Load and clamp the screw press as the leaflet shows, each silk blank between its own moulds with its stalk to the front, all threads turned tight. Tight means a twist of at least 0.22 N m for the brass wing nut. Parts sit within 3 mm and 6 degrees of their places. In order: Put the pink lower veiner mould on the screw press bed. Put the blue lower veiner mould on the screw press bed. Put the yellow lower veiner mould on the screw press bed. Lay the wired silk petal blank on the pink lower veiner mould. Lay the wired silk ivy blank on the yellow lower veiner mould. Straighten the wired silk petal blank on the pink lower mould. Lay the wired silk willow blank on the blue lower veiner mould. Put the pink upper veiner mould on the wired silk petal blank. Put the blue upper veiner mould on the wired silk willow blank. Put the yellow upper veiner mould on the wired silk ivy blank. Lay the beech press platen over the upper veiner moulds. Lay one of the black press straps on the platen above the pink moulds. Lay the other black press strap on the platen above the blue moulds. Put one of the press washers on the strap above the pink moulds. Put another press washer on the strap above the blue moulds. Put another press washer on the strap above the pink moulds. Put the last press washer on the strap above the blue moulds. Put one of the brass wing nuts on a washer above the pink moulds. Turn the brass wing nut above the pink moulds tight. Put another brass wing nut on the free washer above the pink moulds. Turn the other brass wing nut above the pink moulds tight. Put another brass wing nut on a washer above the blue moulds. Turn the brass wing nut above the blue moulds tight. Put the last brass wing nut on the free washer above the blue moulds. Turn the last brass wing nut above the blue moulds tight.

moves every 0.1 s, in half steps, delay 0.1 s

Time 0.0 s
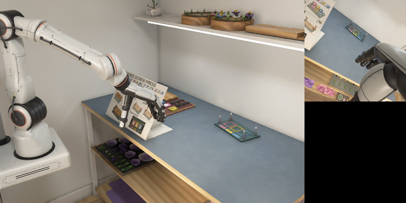C523 R483638529501600500586500551136t521485675i530648677m506649678r482650673l460647646e364541536

hold
Ri499500500m500498500
Ri497500500m500473498r500485502l500497502
Ri494500500m501437479r501441491l502469509
Ri493500499m502422446r502416458l509424494
Rm503443439r503428424l511413455
Rm502476455r501466433l506444432
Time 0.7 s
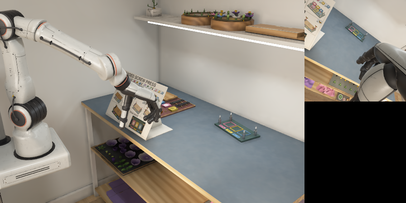C523 R483638529501600500586500551100t521484675i523644678m507567629r484563631l468571640e364541536

Rm501495482r501493464l502483451
R500500500m500498491r501500491l501500480
Ri499501500m500500494r501501497l501501493
R499500509500498500500t500506501i499496500l501502494
R498498524500496500500t500511501i500490500
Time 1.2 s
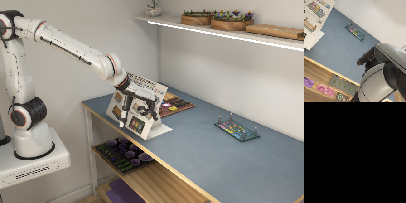C523 R483638529501600500586500551097t521484675i521644678m508562607r486557594l470554587e364541536

R497498545498492499500t500513501i500488500l500501499
R497500565497488498500t500513500i500489500
R497500581498484496500t500513500i500488500
R497498590498480496500t500513500i500488500
R496506592498478496500t500513500i500489500
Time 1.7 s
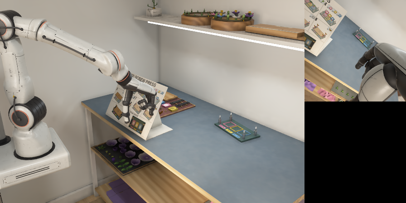C523 R483639545502600497580500560067t522505676i521624678m509562606r486557594l469556585e362541536

R496522592499478497500t500512500i500488500
R497538570499482497500t500511500i500488500
R498550540502488497500t500510500i500488500
R498540515504492498500t500510500i500489500
R498518503t500509500i500495500
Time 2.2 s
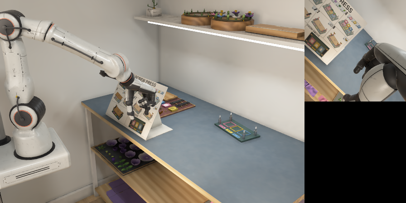C523 R482648564504600495569501573041t522522677i522606678m509562606r486557594l469556585e366541535

Rt500504500i500499500
Rt501508499i501489498m500500498r500500498l501500499
Rt500501500i500497500m500500499r500499500l501500500
Rt500502500i500498500
Rt501514498i501488498m500500498r500500498l500500498 B505496503
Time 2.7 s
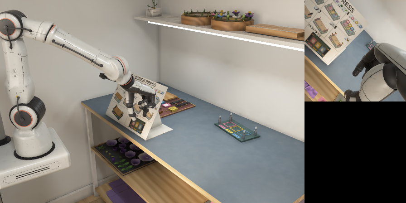C523 R482649564505600496568499573027t522531676i522598678m509562604r486557593l470556584e367541535

Rt499501500i499501500m500500501r500500501l500500501 B515490509
Rt500505499i500496499m500500501r500501500l500500499 B525483516
Rt499494501i499509501m500500502r500500502l500500501 B534477521
Ri499505501m500500501 B542472527
Ri499505501 B547469530
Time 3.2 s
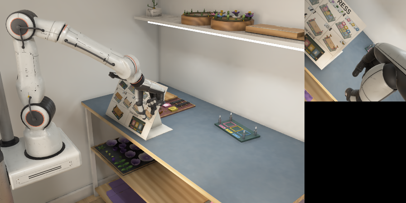C523 R497648571506600496563499578024t521535676i522598678m509562605r486557594l469556584e384541536

R503500499 B550467532
B553465534
B552465533
B549467531
B544471529
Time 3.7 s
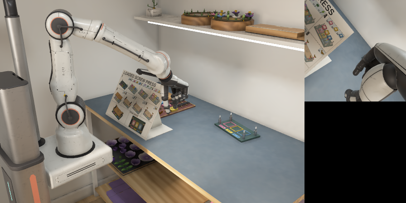C523 R523649587506600497554500584026t521533676i522600678m509562606r486557594l469556584e411541538

B538475525
B530480519
B519487512
B509494506
hold
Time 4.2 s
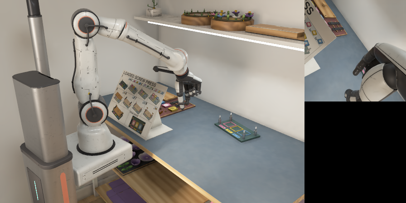C523 R538649598506600497547500588026t521533676i522600678m509562606r486557594l469556584e432541542

hold
hold
hold
hold
R497500514500494500500
R496498533499486499500
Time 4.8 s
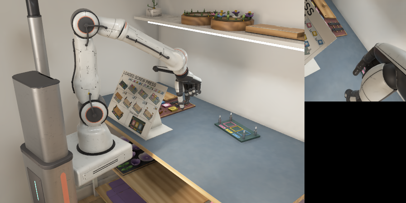C523 R537649599506600497547499588026t521533676i522600678m509562606r486557594l469556584e433541543

R495498554500478497500
R492498571500474497500
R487500585499468496500
R482502595500464494500
R478510599503464494500
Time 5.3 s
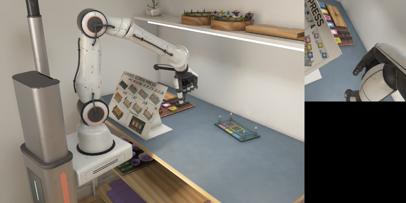C523 R535649618510599497523501597026t521533676i522600678m509562606r486557594l469556584e442542547

R477518601503464494500
R474522601503466494500
R473522602504468496500
R471522601506468494500
R471520598506470494500
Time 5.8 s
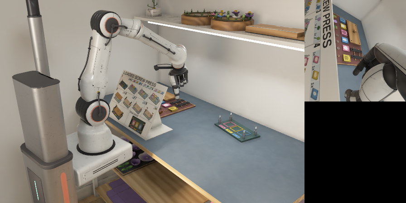C523 R529654646515599501491501600026t521533676i522600678m509562606r486557594l469556584e454545559

R471520595506472494500
R471520598506472494500
R470522599506474494500
R470520596507476496500
R468520595507478496500
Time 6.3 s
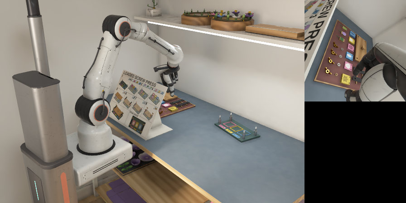C523 R522661674520598507465501594026t521533676i522600678m509562606r486557594l469556584e462553575

R467520596507478496500
R467520596507480496500
R467520596507484496500
R467520594507486496500
R467520594507488496500
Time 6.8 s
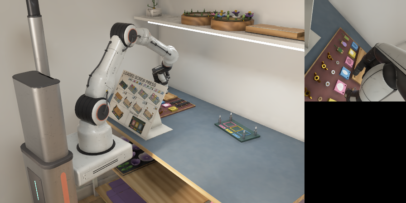C523 R513667701521597513448500585026t521533676i522600678m509562606r486557594l469556584e466564592

R464520594507490496500
R464520591507492496500
R468516578507494496500
R475512562
R482506544
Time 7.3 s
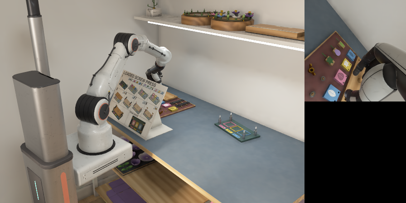C523 R504673726524596517441500581026t521533676i522600678m509562606r486557594l469556584e466577606

R488504530506500500500
R494500514
R499496504504500499500
hold
hold
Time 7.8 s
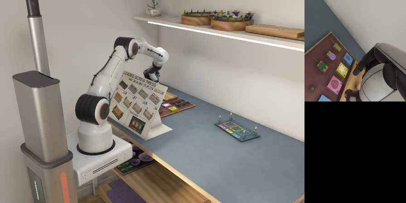C523 R501674732524595519441499581026t521533676i522600678m509562606r486557594l469556584e465579608

hold
hold
hold
R500496494
hold
R501496496
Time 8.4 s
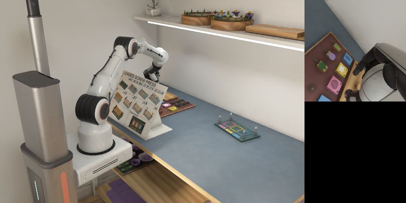C523 R501673732524595520441498581026t521533676i522600678m509562606r486557594l469556584e465579608

hold
hold
R500514497
R499532496
R499548496
R497552497500500500500
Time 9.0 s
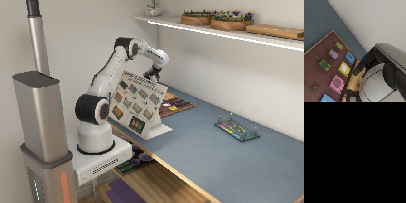C523 R501680731524595519441498581026t521533676i522600678m509562606r486557594l469556584e466581609

R499544499
R500528497
R500514497
R500504497
hold
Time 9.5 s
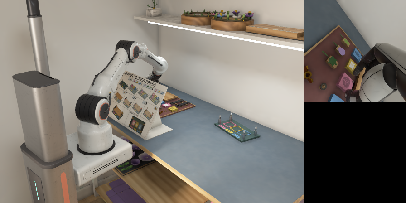C523 R501688732524595519441499581026t521533676i522600678m509562606r486557594l469556584e466584611

hold
hold
R499508496
R499518496
R499524496
R500520497501502499500
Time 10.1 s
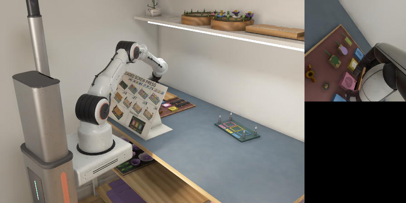C523 R501691731524595519441499581026t521533676i522600678m509562606r486557594l469556584e467585611

R500516497
R500508497
R500506497
hold
Rt501499501
hold
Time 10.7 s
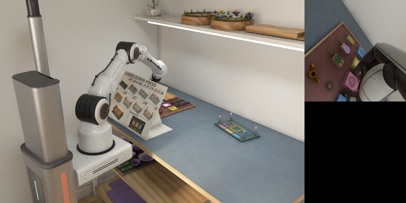C523 R501693731525595519442499581027t521533676i522600678m509562606r486557594l469556584e467586612

Rt501503501i500497500
R501500499t501505500i500495500
R501494499t501506500i500495500
R501492499t500507500i499494500
Rt500502499i500498499l501500500
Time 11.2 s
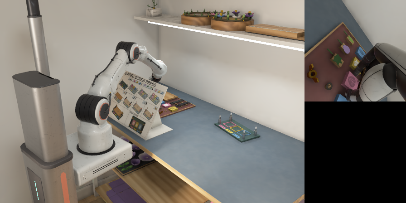C523 R501693731525595519442499581022t521537677i521597679m509562605r486557594l469556584e467586612

Rt500504498i501493498m500500498r500500498l501500499
Rt500508498i501491498m500499495r500500496l501501496
Rr500500496
Rm500500495r500500496l501501496
Rt501508498m500500495r500500496l501501497
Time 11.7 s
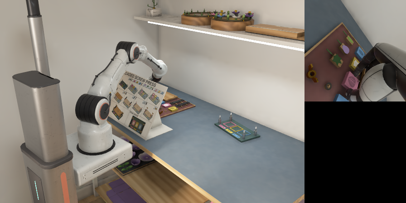C523 R501693731525595519442499581020t521537677i521595678m509561600r486557590l470557580e467586612

R500494497r500500496l501501497
R500480497m500500496r500501496l500501497
R503464494m500500496r500501496l500501497
R515446481
R532440467m500500496r500501496l500501497
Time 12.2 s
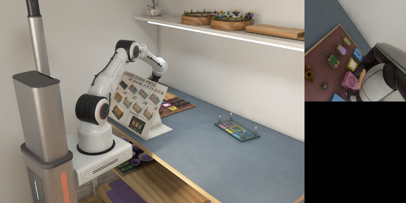C523 R502686730525595520442499581020t521537676i521595678m509561594r486558584l470558576e466582609

R555450450499502501500
R569472436499504501500m500501497r499501497l500501497
R574486430
R577492427499504501500m500502498r499502499
R576496429
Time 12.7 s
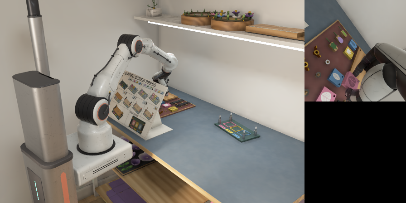C523 R520678714525595519444498583021t521537676i521595678m509563590r486559580l469560572e472575599

R579496426497504500500
R577494427499504499500t500507499r500502499
R576494429499504499500
R576496429499504501500
R577494427499504501500
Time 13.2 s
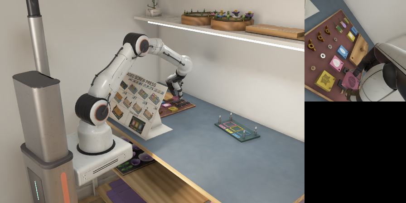C523 R542677694526595519447498585022t521536677i521595678m509564589r486561579l469560572e480573591

R577494427497504500500
R577494427497506500500
R574496430
R574496430500504500500
R576496429500506500500
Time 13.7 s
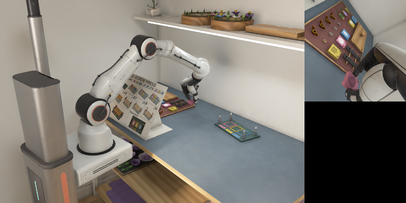C523 R563676674526595517450498587022t521536677i521595678m509564589r486561579l469560572e489574582

R576494429
R576494431499504499500
R576496429499504499500
R574494430499504499500
R574494430499504499500
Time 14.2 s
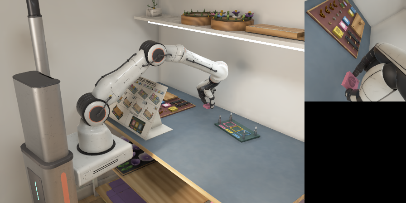C523 R584675655527595516453498588022t521536677i521595678m509564589r486561579l469560572e499580575

R574496430499504501500
R574498430500504500500
R572506433499504499500
R563516441499504499500
R546536459
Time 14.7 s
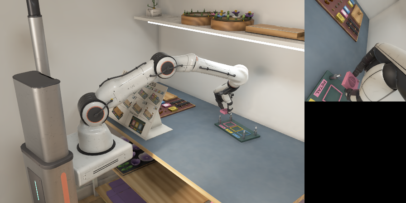C523 R604677636527595515456498590022t521536677i521595678m509564589r486561579l469560572e510594568

R529548473
R511542489
R500528497
R496512501
R497504500
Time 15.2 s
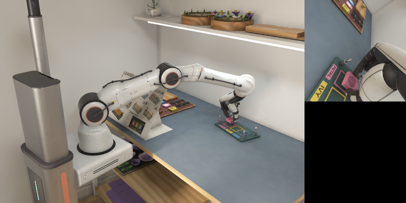C523 R608686633527595515457498590022t521536677i521595678m509564589r486561579l469560572e513602567

R499498499500502500500
hold
hold
R497498500
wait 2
R496498501
R494498503
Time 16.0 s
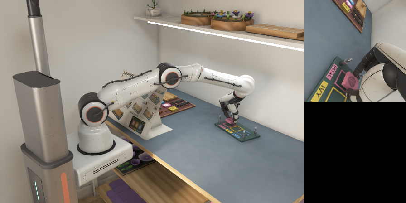C523 R608687633527595515457498590022t521536677i521595678m509564589r486561579l469560572e513601567

hold
hold
hold
R491506497501498496500
R487516496501498493500
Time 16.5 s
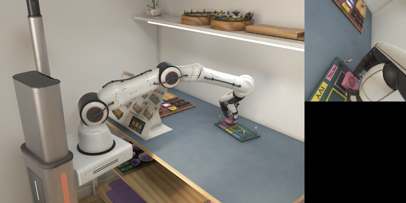C523 R608687633527595515457498590022t521536677i521595678m509564589r486561579l469560572e513601567

R489516494
R493508496
R497508500
R500508506
R500506503
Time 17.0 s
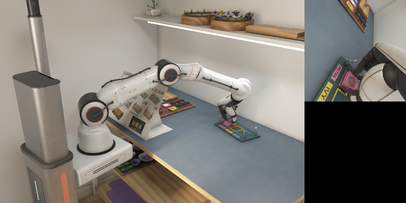C523 R607691633530594515457499590022t520536677i521595678m509564589r486561579l469560572e512599567

R497504497
hold
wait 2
R499498499
R499492499
R497492497500502500500
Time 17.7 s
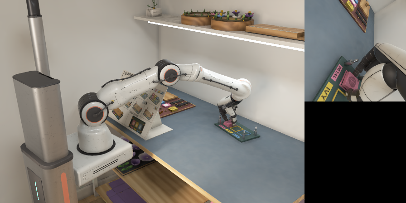C523 R607691633530594515457500590022t520537676i521595678m509564589r486561579l469560572e512598567

hold
R496500499501502501500
R496506499
R497506500
R497506500
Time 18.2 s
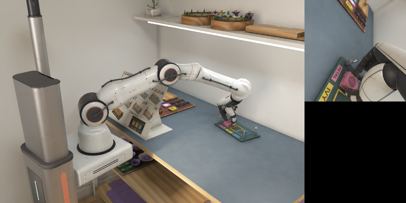C523 R606691633529594515458499591022t520537677i521595678m509564589r486561579l469560572e512597567

hold
hold
R500502500
R500498500
R499498501
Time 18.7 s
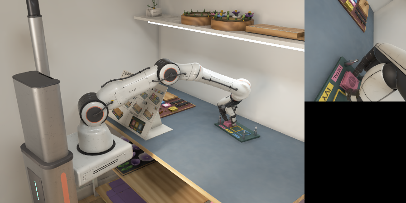C523 R606691633530594514458499591022t520537677i521595678m509564589r486561579l469560572e512597567

hold
R494498500
hold
R496498499
R496498496
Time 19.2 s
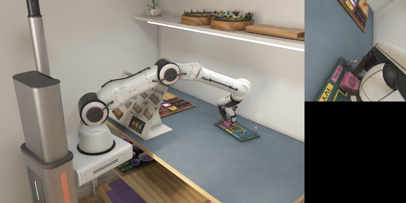C523 R606691633530594515458499591022t520536677i521595678m509564589r486561579l469560572e512597567

R499498496
R500498497
R501498499
hold
R500498500
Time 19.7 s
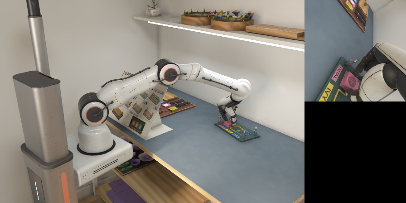C523 R606691632529594515458499591022t520537677i521595678m509564589r486561579l469560572e512598567

R499500501
hold
R496502499
R496504499
R497504500
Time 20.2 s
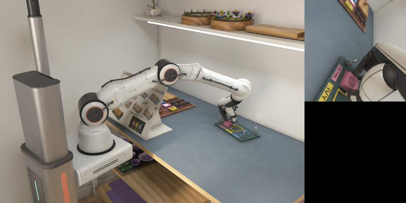C523 R606691633530594515458499591022t520537677i521595678m509564589r486561579l469560572e512598567

hold
hold
R497506500t501503499i501496499
Rt499500500i500499500
Rt500499500i500501500
Rt500498500i500502500
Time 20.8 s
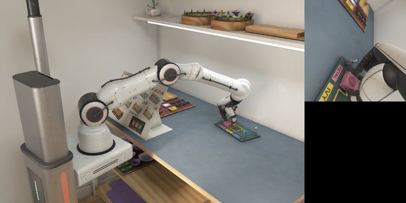C523 R606691633530594514458499591023t519536676i521596678m509564589r486561579l469560572e512597567

R499504499t500497500i500502500
Rt500496501i500502500
Rt501495501i500503500
Rt501494501i500502500
hold
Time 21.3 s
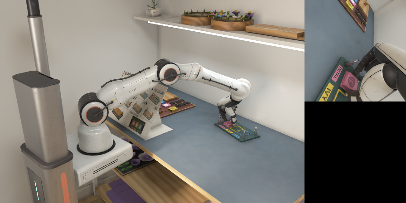C523 R606691633530594514458499591026t519535676i521600678m509564589r486561579l469560572e512597567

Rt501494501
R499496499t501500500m500499505r500499502l500499502
R499488499l499499502
R497480500r501499502
R497470500t500502500m500499507r500500505l500500504
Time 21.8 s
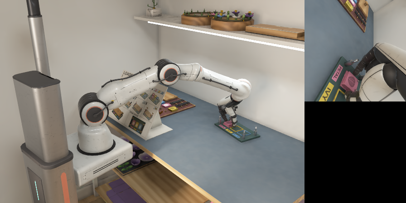C523 R606691632529594515458499591029t520531677i521600678m509563593r486560581l468559574e512597567

R497472500m500500508r500498505l502498507
R499484499t501501500m500500508r499499504l501499504
Rm499500506r500496506l502497505
Rm499500503l501498504
Rm500500503r500498505l501498504
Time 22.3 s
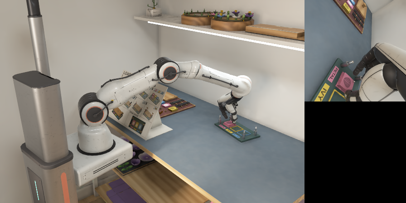C523 R606687632529594515458499591028t521533677i521601679m509561604r486556590l470555582e511595567

R497496500l500500503
Rm500500502r500501502
Rr500501502
R497496500
R497480500
R494462503
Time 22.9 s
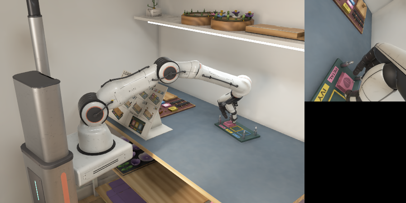C523 R606686633529594515458499591027t521533677i521601679m509561605r486557594l469555585e511595567

R479448519499498499500
R459444539
R440458559501498499500
R426478570501498499500
R421494574
